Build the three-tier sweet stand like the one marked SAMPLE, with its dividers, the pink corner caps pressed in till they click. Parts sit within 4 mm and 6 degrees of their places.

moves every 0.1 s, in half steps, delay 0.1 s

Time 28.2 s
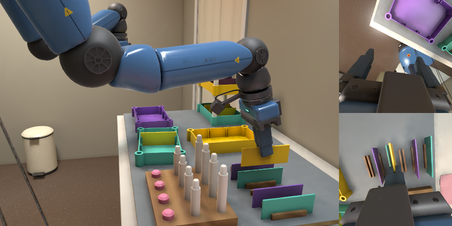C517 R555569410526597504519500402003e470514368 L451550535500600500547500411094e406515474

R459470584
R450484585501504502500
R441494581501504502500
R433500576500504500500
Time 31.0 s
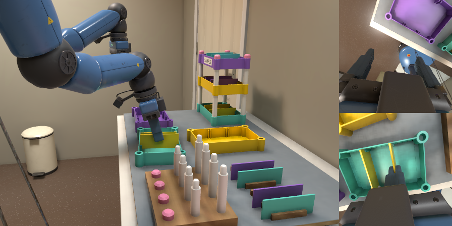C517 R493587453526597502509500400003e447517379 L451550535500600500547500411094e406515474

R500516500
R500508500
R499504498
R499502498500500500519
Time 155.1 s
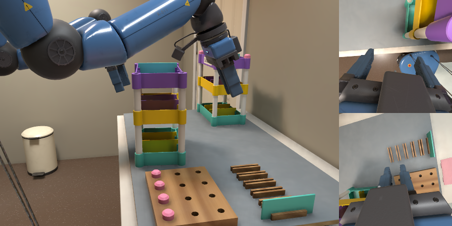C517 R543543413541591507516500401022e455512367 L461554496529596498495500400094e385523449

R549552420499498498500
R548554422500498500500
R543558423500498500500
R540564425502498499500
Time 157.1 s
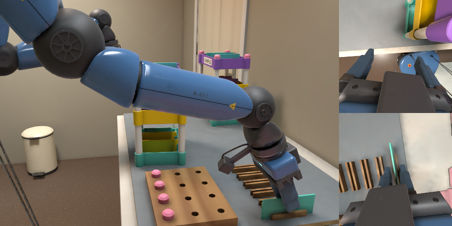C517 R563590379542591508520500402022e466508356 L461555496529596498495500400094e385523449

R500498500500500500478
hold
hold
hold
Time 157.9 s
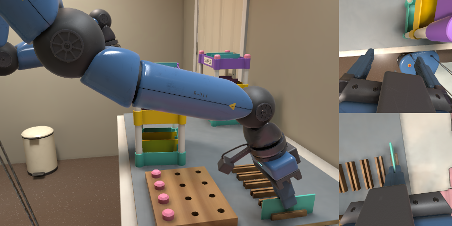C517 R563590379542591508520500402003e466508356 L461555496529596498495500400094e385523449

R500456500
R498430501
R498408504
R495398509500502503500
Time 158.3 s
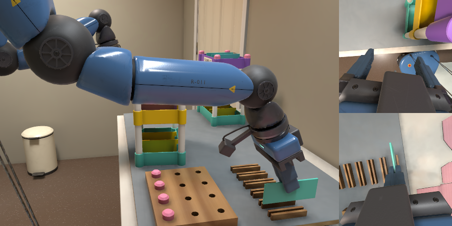C517 R563575379542590509520500402003e461511355 L461555496529596498495500400094e385523449

R494394515
R489396521500502500500
R487398528500502500500
R480402536500502500500
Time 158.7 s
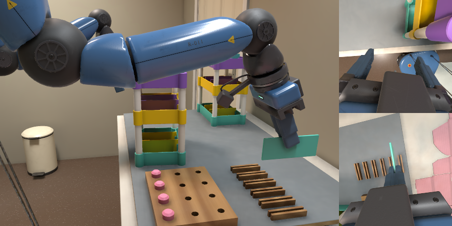C517 R560550384541591508518500402003e460512357 L461555496529596498495500400094e385523449

R476406544500502500500
R470412552500504500500
R463418560
R456430567498502501500
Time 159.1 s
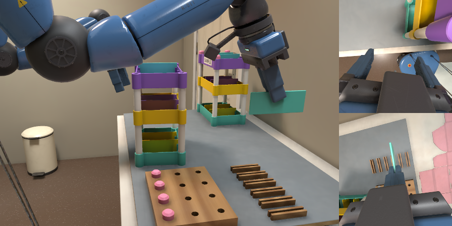C517 R553531396542591507516500401003e461510362 L461554496529596498495500400094e385523449

R450440572498504501500
R444450574
R439458578500502500500
R435468579501502502500
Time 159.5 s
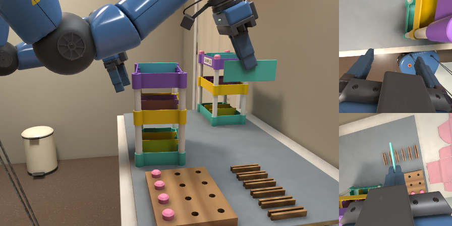C517 R542522411542591505514499401003e459509371 L461555496529596498495500400094e385523449

R432476576501504502500
R428482574
R427488575500502500500
R424494575500502500500
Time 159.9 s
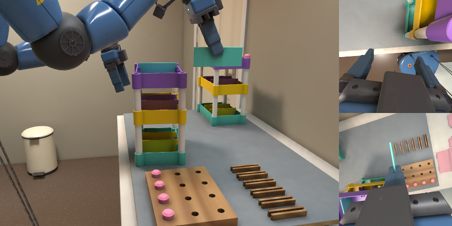C517 R526517428542591505511500401003e453508379 L461555496529596498495500400094e385523449

R422498572500502500500
R419502569500502500500
R417506565
R417512563500502500500
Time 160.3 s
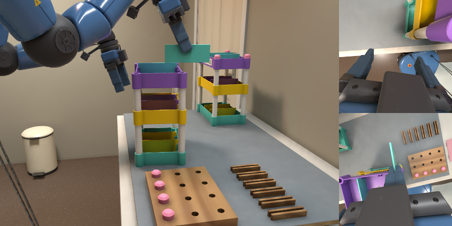C517 R508518443542591504510500400003e446508386 L461555496529596498495500400094e385523449

R420516557
R438518541
R459518525
R480512510
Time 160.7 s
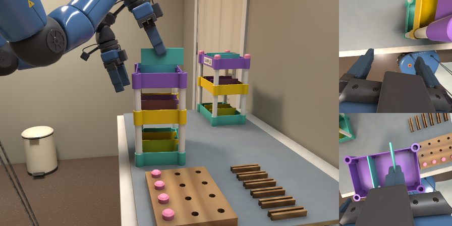C517 R494522453542591503509499400003e439509389 L461555496529596498495500400094e385523449

hold
hold
R500500500
hold
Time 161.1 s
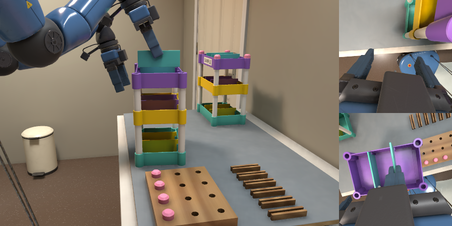C517 R494522453542591504509500400003e439509389 L461555496529596498495500400094e385523449

R498502501
R497504500
R497510500
R500514500
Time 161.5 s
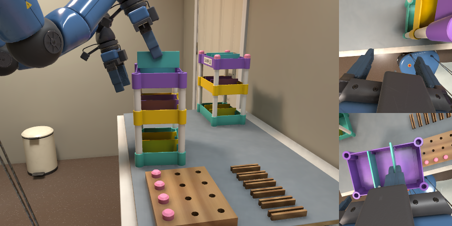C517 R493524453542591504509500400003e438509388 L461555496529596498495500400094e385523449

R500510500
hold
hold
R500514500
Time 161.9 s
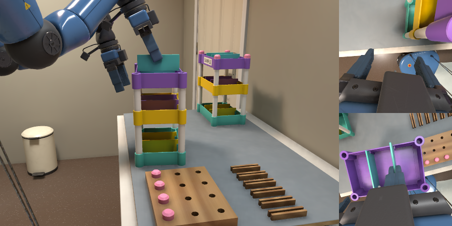C517 R493525453542591504509500400003e438510388 L461555496529596498495500400094e385523449

R500528500
R499530498
R499526498
R500516500
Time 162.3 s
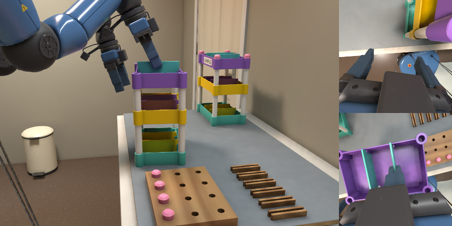C517 R493531453542591503509500400003e437511385 L461555496529596498495500400094e385523449

R500508500
R500504500
R500502500500500500519
hold
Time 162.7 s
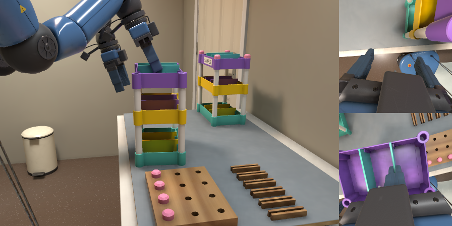C517 R493532453542591504509500400003e437511385 L461555496529596498495500400094e385523449

hold
hold
hold
hold
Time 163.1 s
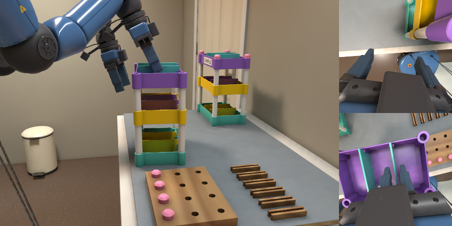C517 R493532453542591504509500400022e437511385 L461555496529596498495500400094e385523449

hold
hold
hold
hold
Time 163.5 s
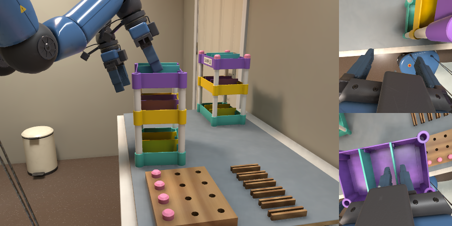C517 R493532453542591504509500400022e437511385 L461555496529596498495500400094e385523449

hold
hold
hold
R500478500
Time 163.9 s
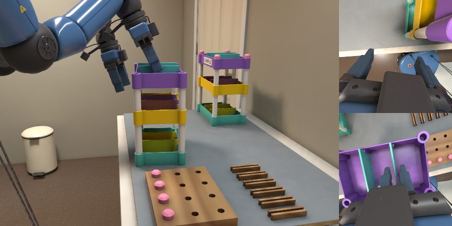C517 R493532453542591504509500400022e437511385 L461555496529596498495500400094e385523449

R499458498
R499456493
R501468482501500502518
R507484454501498502500
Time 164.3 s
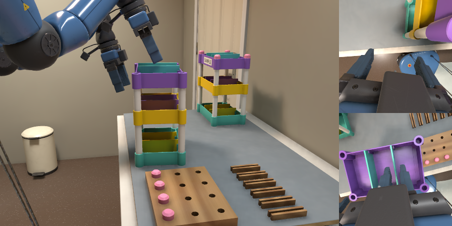C517 R493524450542591504509501400022e438510387 L461555496529596498495500400094e385523449

R515500425500494503500
R522512409499492506500
R525520402499492508500
R521540410499492511500
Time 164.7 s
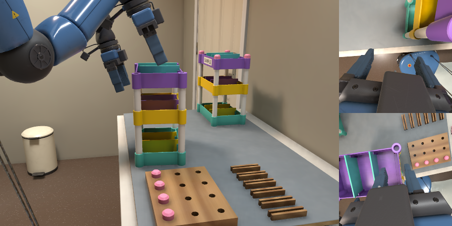C517 R498526433538592506515501401040e438516374 L461554496529596498495500400094e385523449

R515564422499494511500
R505584438497494512500
R497594454496496514500
R493600465496498511500
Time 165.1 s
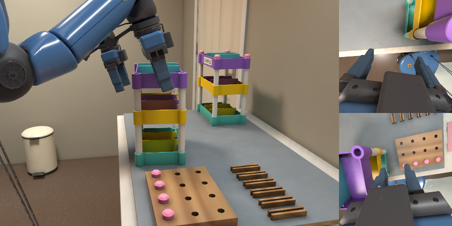C517 R499543418528596506519501402040e433520362 L461554496529596498495500400094e385523449

R491602472
R488604479500500503500
R488604481
R488602484
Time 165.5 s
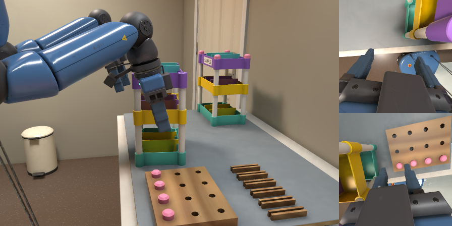C517 R497567413525597505519500402040e427522354 L461554496529596498495500400094e385523449

R486598488
R489578493
R495552497
R497526500
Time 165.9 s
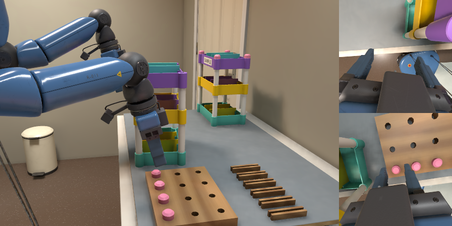C517 R495584411525597505519500402040e424523352 L461554496529596498495500400094e385523449

hold
hold
hold
R500514500
R501528502499500498500
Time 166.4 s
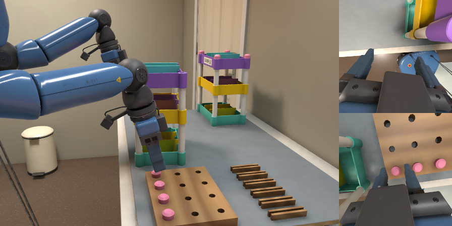C517 R495586412525597505520500402040e424523352 L461554496529596498495500400094e385523449

R501528502
R501520502
R500512500
hold
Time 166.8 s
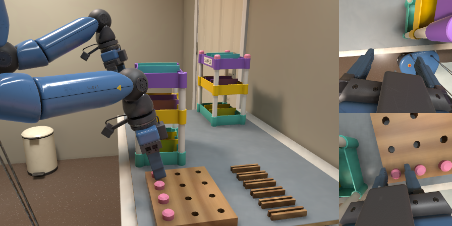C517 R495591412526597505520499402040e425523352 L461555496529596498495500400094e385523449

hold
R500498500500500500460
hold
hold
hold
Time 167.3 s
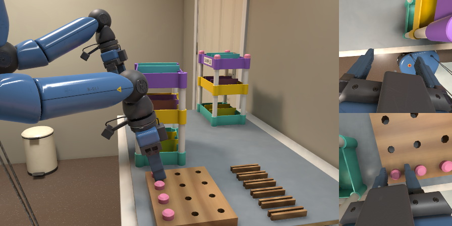C517 R495591412526597505520499402030e425523352 L461554496529596498495500400094e385523449

hold
hold
R500496500
R500476500
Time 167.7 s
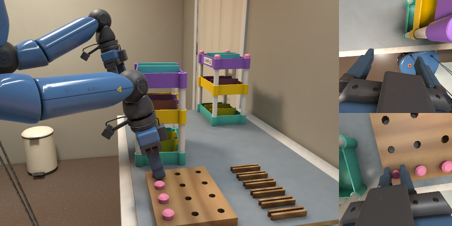C517 R495591412526597505520499402022e425523352 L461554496529596498495500400094e385523449

R500452500
R502426503
R508406504
R512398506
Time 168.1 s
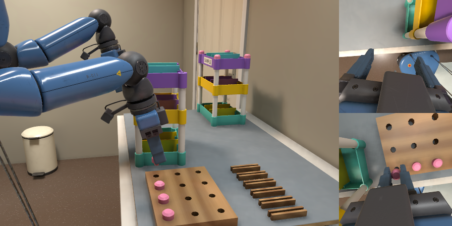C517 R496576412526596505520500402022e425523352 L461554496529596498495500400094e385523449

R520398510
R527400515
R533402520
R541404526
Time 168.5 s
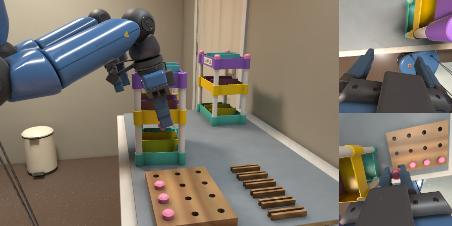C517 R502551416526597505519500402022e432521359 L461554496529596498495500400094e385523449

R546410533
R551416539
R554424546
R554432556
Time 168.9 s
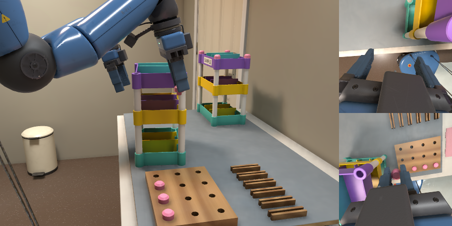C517 R512535424525597504519499402022e446514372 L461554496529596498495500400094e385523449

R553438568
R546448578
R541460588
R527470596
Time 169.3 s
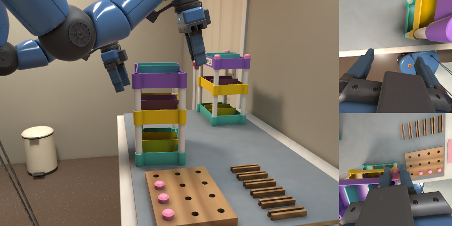C517 R524523443525597504519499402022e458502387 L461555496529596498495500400094e385523449

R513480601
R496490605
R482498603
R467504600
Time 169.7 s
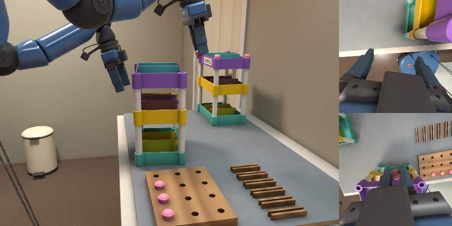C517 R523521463525597504519499402022e461489401 L461555496529596498495500400094e385523449

R456510596
R445514589
R441518580
R450520560
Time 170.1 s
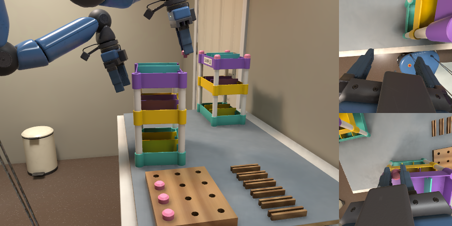C517 R512524483526597504519499402022e457479412 L461555496529596498495500400094e385523449

R467518536
R484512515
hold
R502500499501500502500
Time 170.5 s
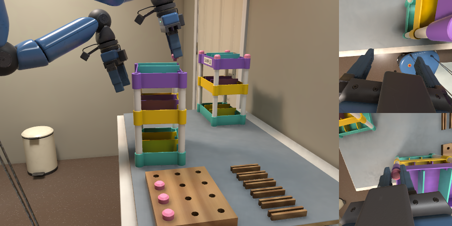C517 R507526488526597505519499402022e455476415 L461555496529596498495500400094e385523449

hold
hold
R496502501
R496506501
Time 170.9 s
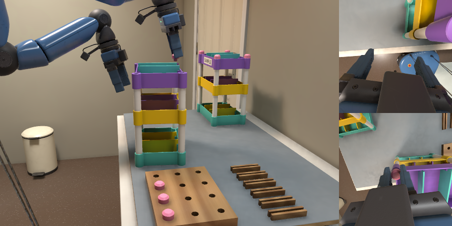C517 R507527488525597505519500402022e455476415 L461555496529596498495500400094e385523449

R497510500
R500514500
R500512500
R500508500
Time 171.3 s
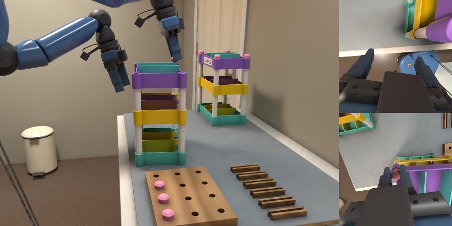C517 R507529488525597505519500402022e455476415 L461555496529596498495500400094e385523449

hold
R500502500
hold
hold
R499500498500500500518
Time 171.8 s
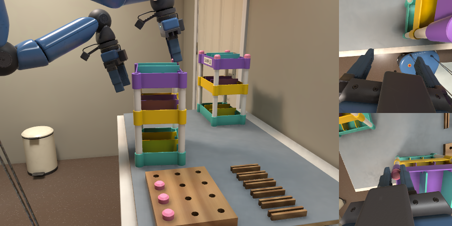C517 R507530488525597505519500402022e455476415 L461554496529596498495500400094e385523449

hold
R500500500
hold
hold
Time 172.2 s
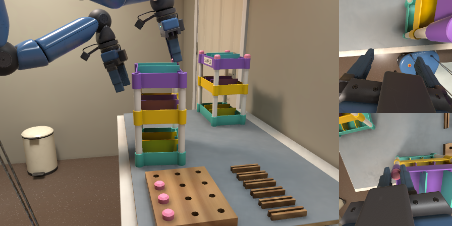C517 R507530488525597505519500402040e455477415 L461555496529596498495500400094e385523449

hold
R503490500
R507476499
R509474498500500500466
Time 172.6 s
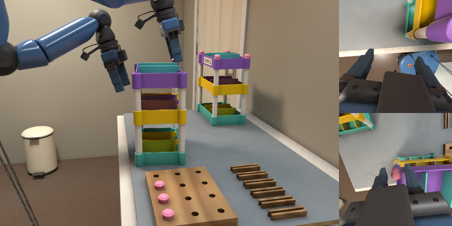C517 R508528488525597505519500402040e455476415 L461555496529596498495500400094e385523449

R504486499
hold
hold
hold
